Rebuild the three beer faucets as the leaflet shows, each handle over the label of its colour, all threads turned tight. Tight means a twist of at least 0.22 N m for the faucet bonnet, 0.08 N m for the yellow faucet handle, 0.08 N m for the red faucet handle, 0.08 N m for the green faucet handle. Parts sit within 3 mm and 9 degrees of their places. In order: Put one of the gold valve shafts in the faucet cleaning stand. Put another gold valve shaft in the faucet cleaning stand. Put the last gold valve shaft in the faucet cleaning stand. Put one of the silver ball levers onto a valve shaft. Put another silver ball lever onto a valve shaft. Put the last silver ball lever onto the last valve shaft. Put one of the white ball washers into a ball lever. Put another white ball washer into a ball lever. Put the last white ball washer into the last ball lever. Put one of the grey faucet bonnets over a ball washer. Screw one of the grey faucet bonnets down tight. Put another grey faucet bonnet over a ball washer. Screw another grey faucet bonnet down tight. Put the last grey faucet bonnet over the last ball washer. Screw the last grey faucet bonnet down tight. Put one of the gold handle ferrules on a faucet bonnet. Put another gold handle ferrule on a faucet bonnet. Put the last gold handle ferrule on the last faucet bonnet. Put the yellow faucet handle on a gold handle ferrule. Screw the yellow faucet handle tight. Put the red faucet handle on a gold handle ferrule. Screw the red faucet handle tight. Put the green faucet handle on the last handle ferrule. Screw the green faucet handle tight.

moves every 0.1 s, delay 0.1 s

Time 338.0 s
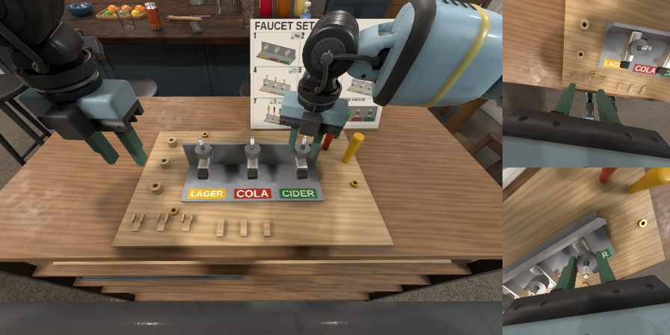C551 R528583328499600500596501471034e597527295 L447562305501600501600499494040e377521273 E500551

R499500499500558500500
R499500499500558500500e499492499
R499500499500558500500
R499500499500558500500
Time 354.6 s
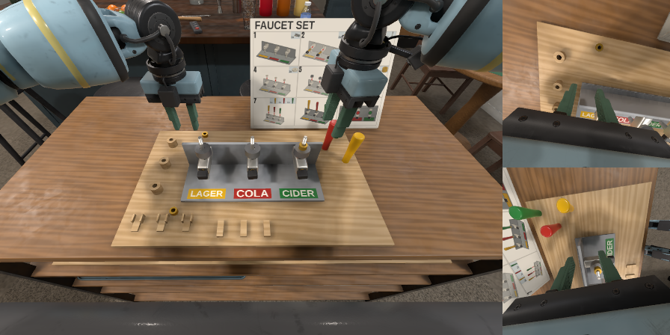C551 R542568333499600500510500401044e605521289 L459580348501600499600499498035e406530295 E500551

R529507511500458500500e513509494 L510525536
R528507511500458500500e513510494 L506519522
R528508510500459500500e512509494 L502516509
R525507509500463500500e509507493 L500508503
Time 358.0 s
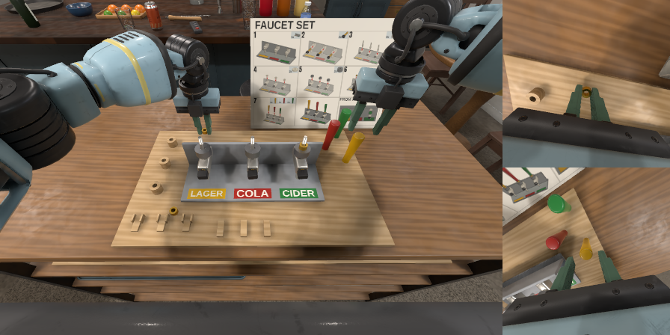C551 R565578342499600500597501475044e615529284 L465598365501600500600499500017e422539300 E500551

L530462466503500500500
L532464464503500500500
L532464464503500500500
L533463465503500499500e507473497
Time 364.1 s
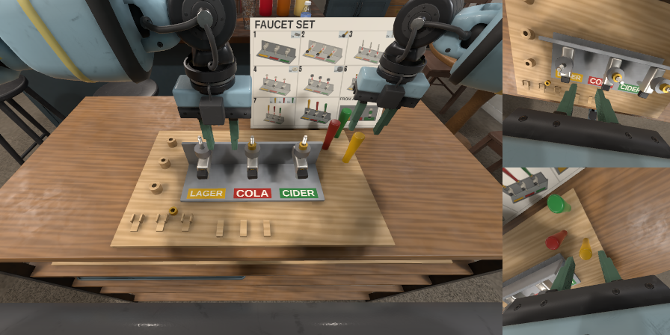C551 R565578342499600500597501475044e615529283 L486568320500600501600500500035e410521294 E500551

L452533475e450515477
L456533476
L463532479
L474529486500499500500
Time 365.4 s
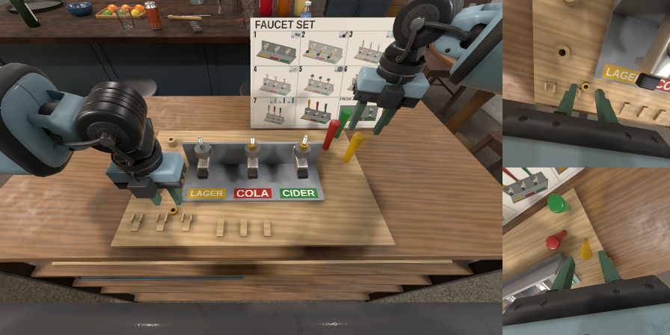C551 R565578342499600500597501475044e615529284 L455594304500600501600500501035e382534280 E500551

L500521499500501500500
L500518500
L500511500
hold
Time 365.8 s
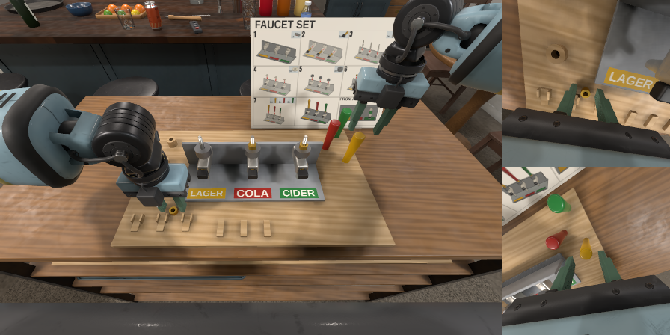C551 R565578342499600500597501475044e615529284 L455602304500600501600500501035e382538281 E500551

hold
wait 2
L500500500500500500465
hold
hold
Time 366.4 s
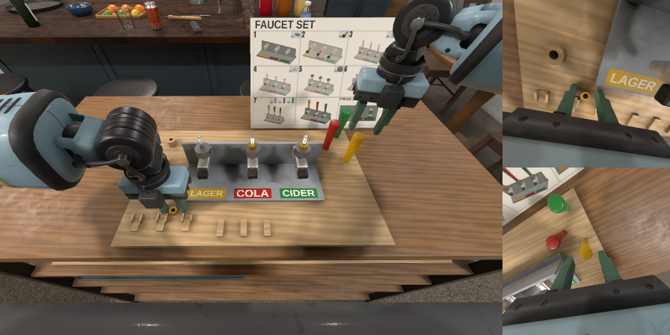C551 R565578342499600500597501475044e615529284 L455603304500600501600500501029e382539281 E500551

hold
hold
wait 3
L500494500
L500485500
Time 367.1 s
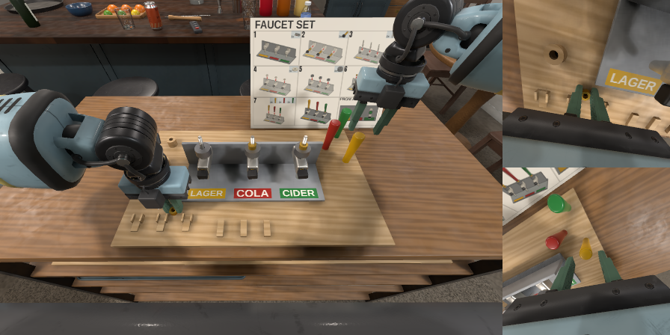C551 R565578342499600500597501475044e615529284 L455603304500600501600500501016e382539281 E500551

L503473504e503483501
L508461512501500500500
L514453520503500500500
L518453525504500501500
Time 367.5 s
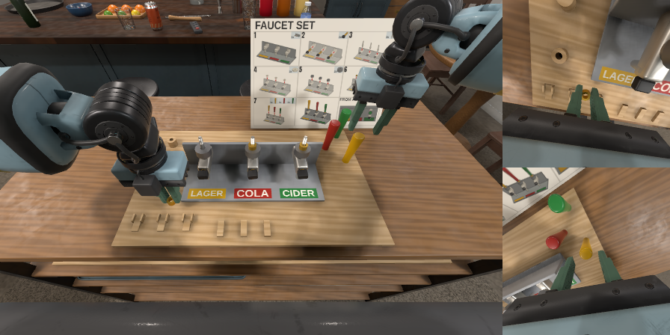C551 R565578342499600501597501475044e615529284 L457592307501600502600499501016e383533282 E500551

L521452528505500501500
L521452529505500500500e525474510
L520455529505500500500e524474508
L519461527505500500500
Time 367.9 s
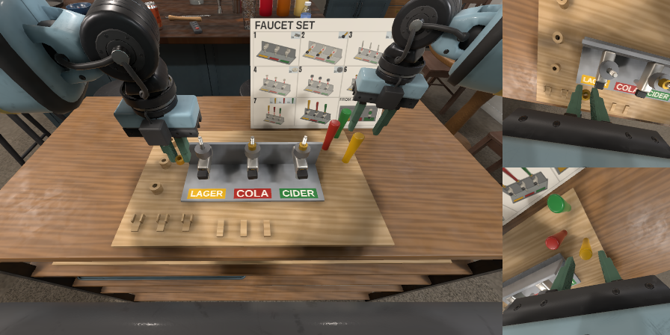C551 R565578342499600500597501475044e615529284 L465571318500600508600500501016e393522287 E500551

L516474522504500500500
L511491516
L507504510502500500500
L503512505
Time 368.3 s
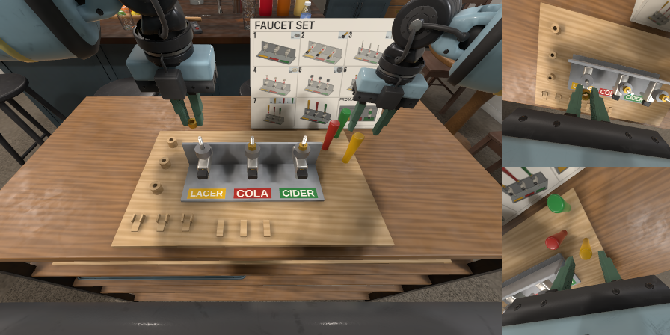C551 R565578342499600500597501475044e615529284 L472559328500599513600500501016e402517290 E500551

L500511501
L499506499
hold
hold
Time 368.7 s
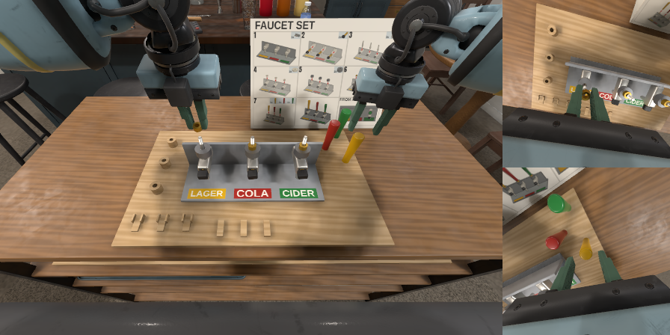C551 R565578342499600500597501475044e615529284 L473563329500599514600500501016e403518291 E500551

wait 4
L500501501
L500503501
L500505501
L500506501
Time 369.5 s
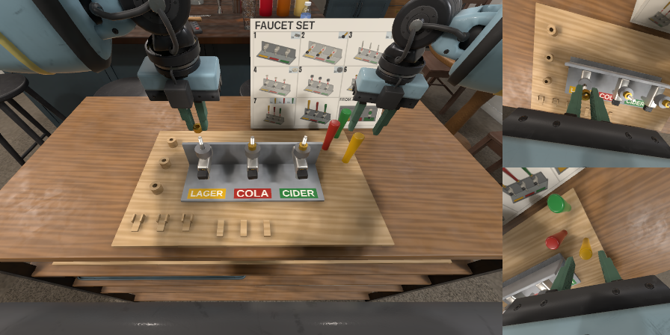C551 R565578342499600500597501475044e615529284 L473564329500599514600500501016e403519291 E500551

L500506501
L500506500
L500505500
L499505500
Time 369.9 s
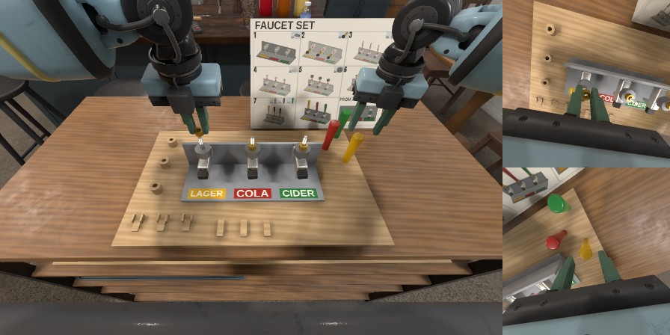C551 R565578342499600500597501475044e615529284 L473566329500599514600500501016e402520291 E500551

L500506500
L500506499
L500506499
L500509499
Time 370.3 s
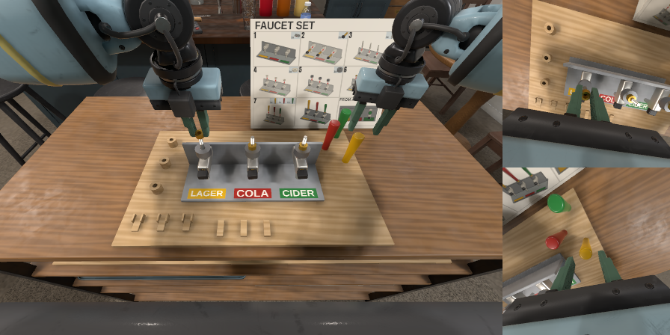C551 R565578342499600501597501475044e615529284 L473568329500599514600500501016e402521292 E500551

L500500501
hold
hold
L500500500
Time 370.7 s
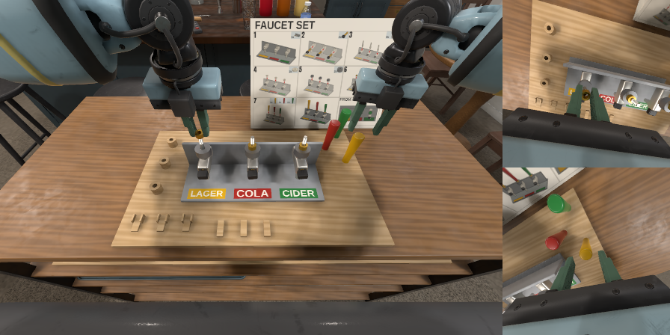C551 R565578342499600500597501475044e615529284 L473568329500599514600500501016e402521291 E500551

hold
hold
L500493501
L500487501
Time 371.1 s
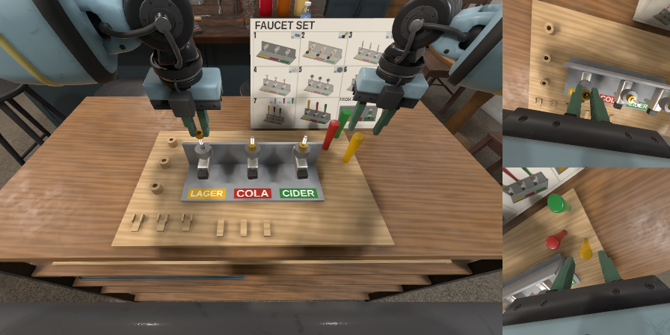C551 R565578342499600501597501475044e615529284 L473568329500599514600500501016e402521291 E500551

L500485500
L500488499
L500493500
hold
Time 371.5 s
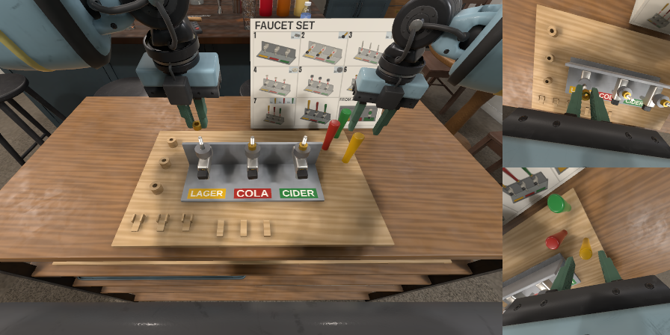C551 R565578342499600501597501475044e615529284 L473562329500599514600500501016e403519291 E500551

L500499500
hold
L500500500
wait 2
L500501500
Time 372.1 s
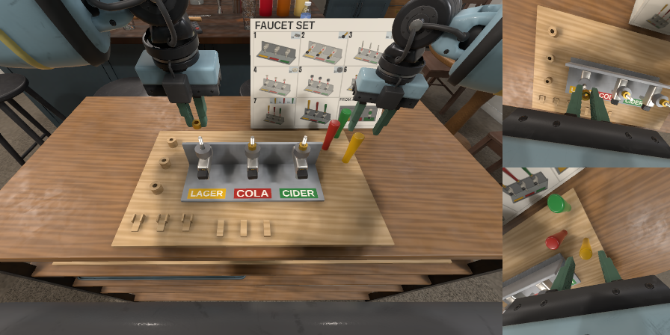C551 R565578342499600500597501475044e615529284 L473562329500599514600500501016e403518291 E500551

L500503499
L500505499
L499506499
L499506499
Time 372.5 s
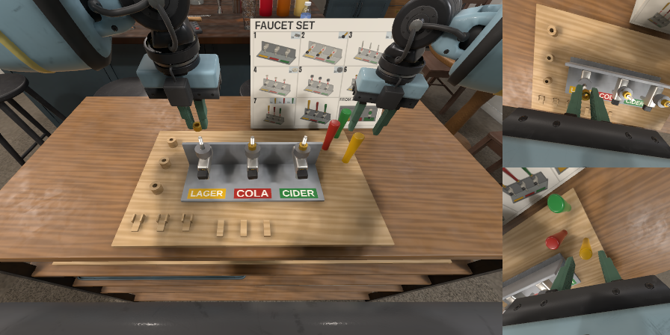C551 R565578342499600500597501475044e615529284 L473563329500599514600500501016e403519291 E500551

L500506500
L501506500
L501506500
L500506500
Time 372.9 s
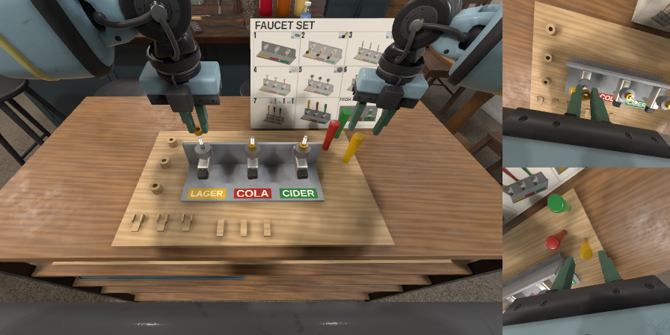C551 R565578342499600500597501475044e615529284 L473566329500599514600500501016e402520291 E500551

L499506500
L500505500
L500505500
L500506499
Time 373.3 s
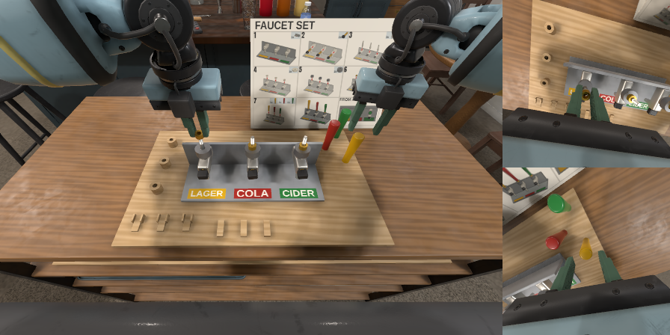C551 R565578342499600500597501475044e615529284 L473568329500599514600500501016e402522292 E500551

L500506499
L500505499
L500505499
L500506499
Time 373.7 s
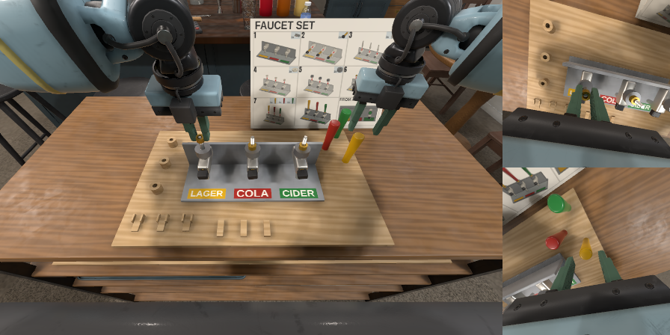C551 R565578342499600500597501475044e615529284 L473571329500599514600500501016e402523292 E500551

L500506499
L500505499
L500504500499500499500
L500504500496500499500
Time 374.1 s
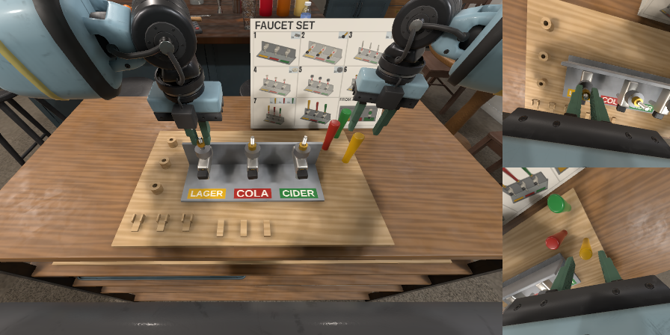C551 R565578342499600500597501475044e615529284 L473573328500599514600500501016e401524292 E500551

L500504500494500500500
L500505500493500500500
L500505501493500500500
L500505501494500500500
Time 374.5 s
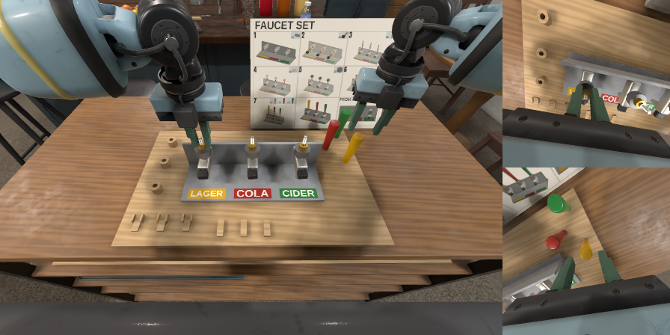C551 R565578342499600500597501475044e615529284 L473575328501600505600499501016e402526293 E500551

L500504500
L500502500499500500500
hold
hold
R500507500 L500500500500500500516
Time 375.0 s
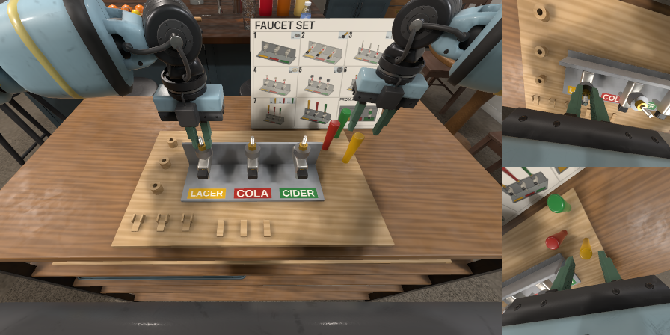C551 R565578342499600501597501475044e615529284 L473576329501600501600499501016e404527294 E500551

R500515500 L500499500
R500522500 L500490500e502490499
R499525500 L499479500e502486498
R500525500 L495472497
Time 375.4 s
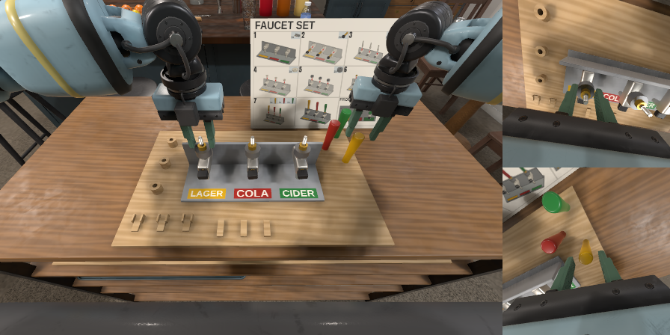C551 R565583342499600500597501475044e615531284 L473576329501600500600499501032e404526293 E500551

R500523500 L487471494500500500508
R500518500 L470480487
R500514500 L454491479
R499507500 L446496475
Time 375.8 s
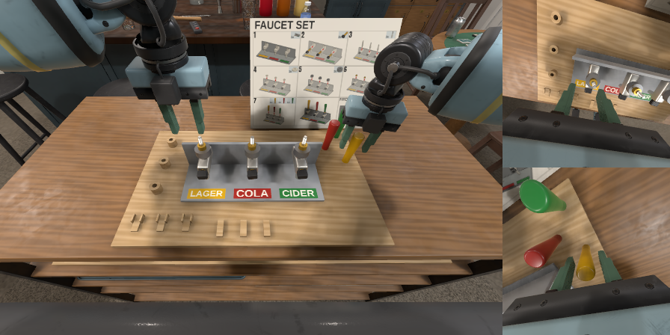C551 R565594342499600500597501475044e615536284 L466564325501600501600499501040e398521289 E500551

L444498474e451504463
L444499474e456505461
L444498474e460509459
L448499476e464510458
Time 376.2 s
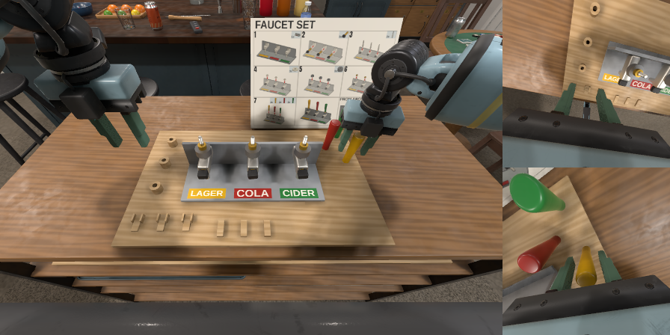C551 R565596342499600500597501475044e616537284 L442562314501600501600499501040e377523274 E500551

L455500479e472509462
L468499485
L481500491
L491500496
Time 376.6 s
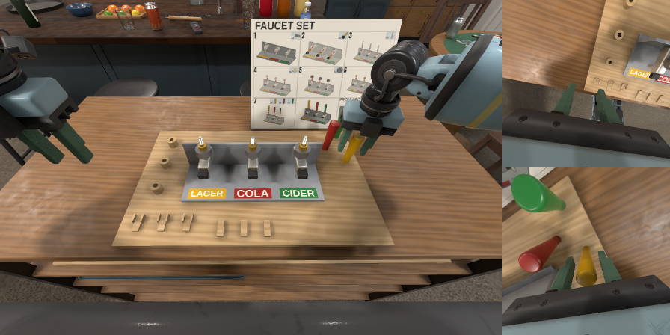C551 R565596342499600501597501475044e616537284 L423562305501600501600499501040e365528257 E500551

hold
hold
hold
R500500500500500500460
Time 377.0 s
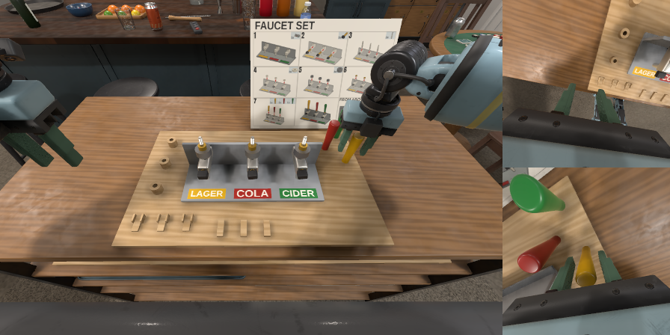C551 R565596342499600500597501475044e616537284 L420562304500600501600500501040e363528255 E500551

R500500500500500500460
R500500500500500500460
hold
hold
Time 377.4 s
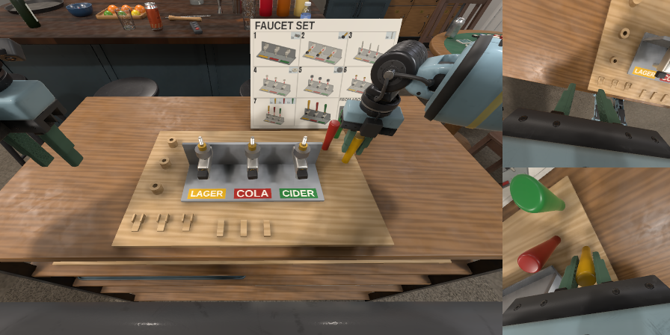C551 R565596342499600500597501475025e616537284 L420562304500600501600500501040e363528255 E500551

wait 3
R500495500
R500485500
R494474499500498500500
R483465497500494500500
R471460496500490500500
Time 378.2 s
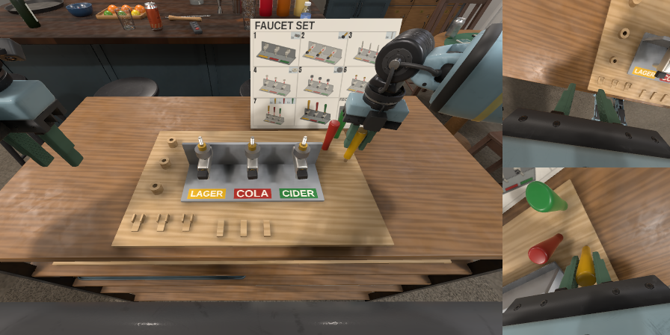C551 R564590342499600501597501476025e615534284 L420562304500600501600500501040e363528255 E500551

R463461495500487500500e479479512
R461466494500485500500e476480513
R463472494500486500500e476483513
R470480495500489500500
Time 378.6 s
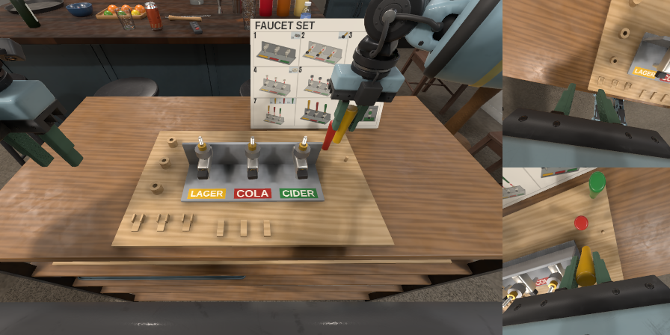C551 R550573340499600501600501494025e607526289 L420562304500600501600500501040e363528255 E500551

R479486497500492500500
R479490497500492500500
R472487496500490500500
R462486494500486500500
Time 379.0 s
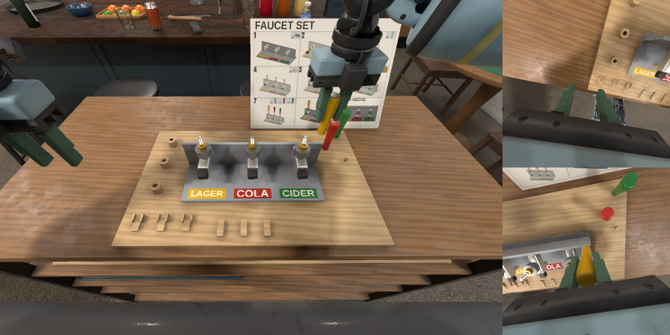C551 R538566338499600501600501509025e599522292 L420562304500600501600500501040e363528255 E500551

R453486492500483500500
R448487492500482500500
R447489492500481500500
R448491492500480500500e456493507
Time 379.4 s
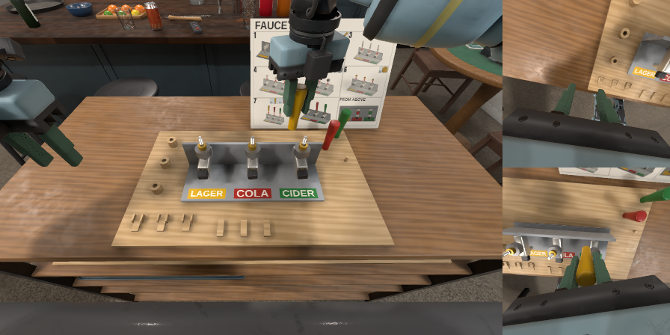C551 R521560335499600500596501529025e584519297 L420562304500600501600500501040e363528255 E500551

R448493492500480500500e455493504
R447495492500481501500e453494502
R446496491500481501500e450497500
R449497492501482500500
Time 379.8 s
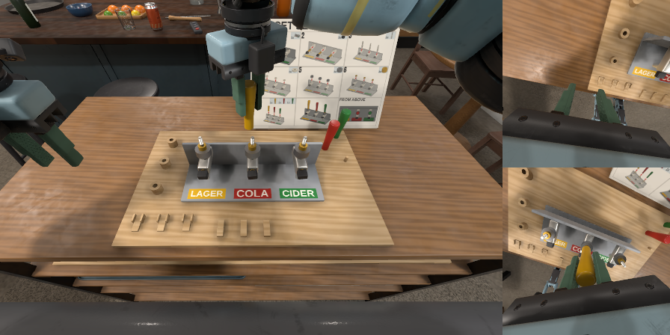C551 R495557332499600500580501559025e564516299 L420562304500600501600500501040e363528255 E500551

R455498493501483500500
R466499495500487501500
R479502496500492501500
R490503498501496500500
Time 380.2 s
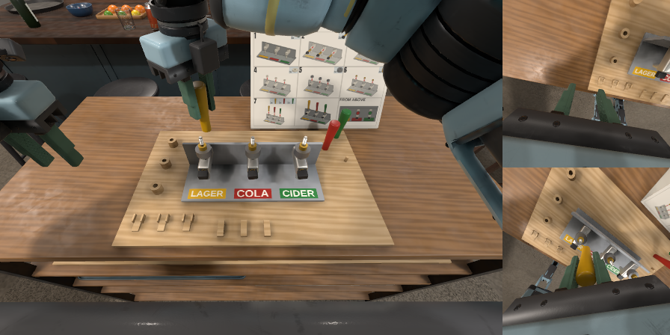C551 R477556329499600500565501576025e545516297 L420563304500600501600500501040e364528255 E500551

R497502500
R499501500500500500500
R500500500
hold
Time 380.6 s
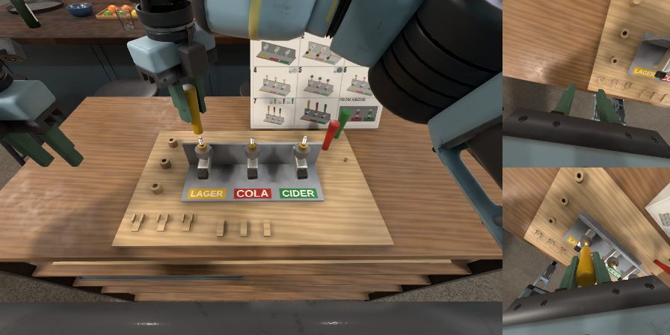C551 R473557328499600500560500580025e542517297 L420562304500600501600500501040e363528255 E500551

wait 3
R500501501
R500503502
R499505502
R499506501
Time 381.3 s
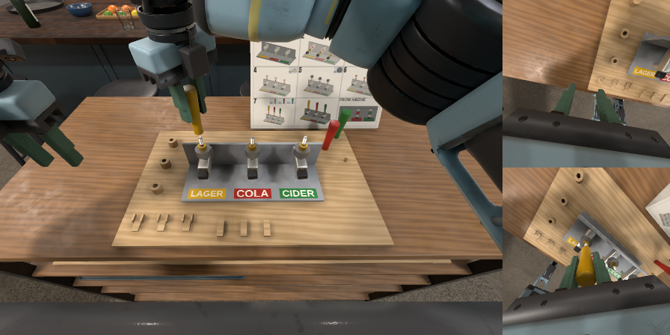C551 R473557328499600500560501580025e542517297 L420562304500600501600500501040e363528255 E500551

R500506500
R500505500
R500505500
R500506500
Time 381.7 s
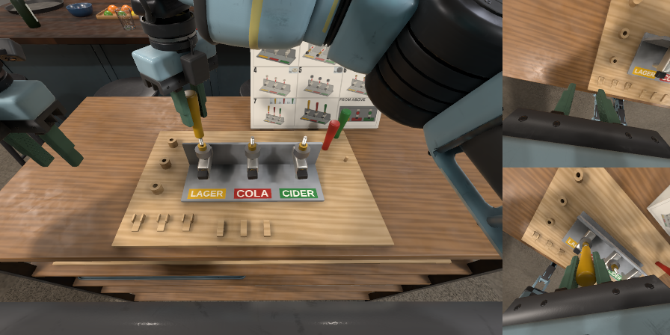C551 R473560329499600500560500580025e542518297 L420562304500600501600500501040e363528255 E500551

R500506500
R500505499
R500505499
R500505499
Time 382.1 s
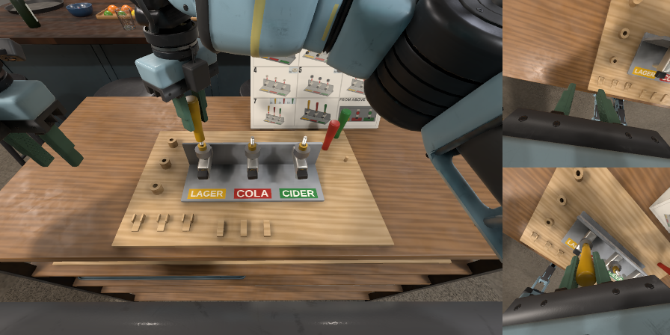C551 R473562328499600500560500580025e542520298 L420562304500600501600500501040e363528255 E500551

R500505500
R500506500
R500506500
R500506500
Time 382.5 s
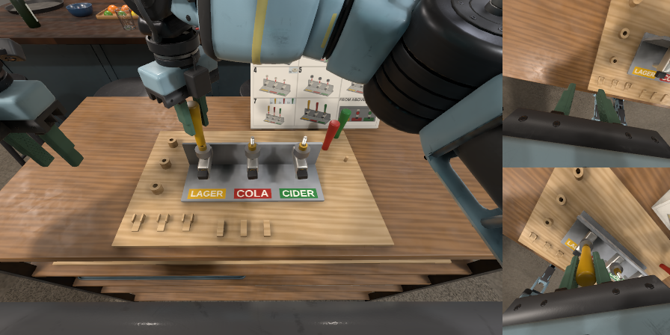C551 R473565328499600500560500580025e543521298 L420562304500600501600500501040e363528255 E500551

R500500500
hold
hold
hold
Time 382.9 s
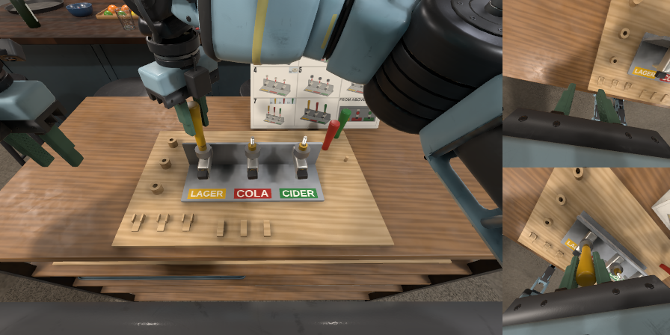C551 R473565328499600500560500580025e543521298 L420563304500600501600500501040e363528255 E500551

hold
hold
R500500500500524500500
R500500500500548500500
R500500500500556500500
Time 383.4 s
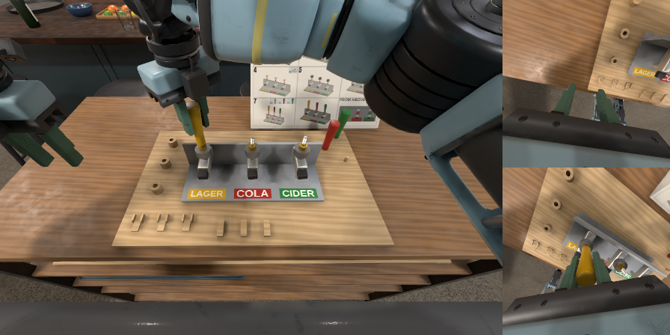C551 R473565328499600500571500570025e543521298 L420562304500600501600500501040e363528255 E500551

R500500500500556500500
R500500500500557500500
R500500500500557500500
R500500500500557500500
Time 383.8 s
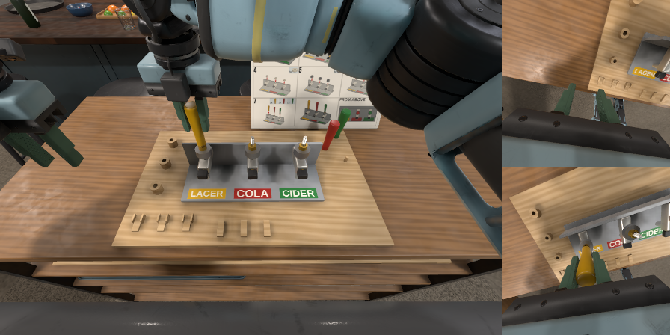C551 R473565328499600500600501492025e543519298 L420562304500600501600500501040e363528255 E500551

R500500500500557500500e502492497
R500500500500557500500
R500500500500557500500
R500500500500557500500
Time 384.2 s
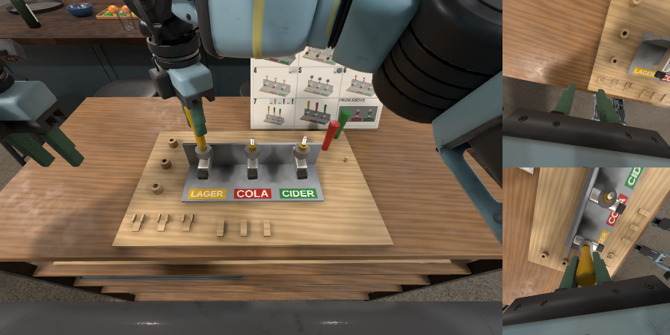C551 R473565328499600500549500413025e543517297 L420563304500600501600500501040e363528255 E500551

R500500500500557500500
R501500500500557500500
R500500500500557500500
R500500500500557500500e498490496
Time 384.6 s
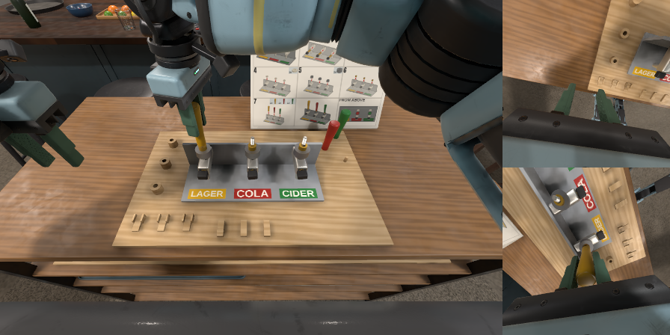C551 R473565328499600500465499406025e543514296 L420563304500600501600500501040e363528255 E500551

R500500500500557499500
R500500500500557499500
R500500500500557500500
R501500500500556500500
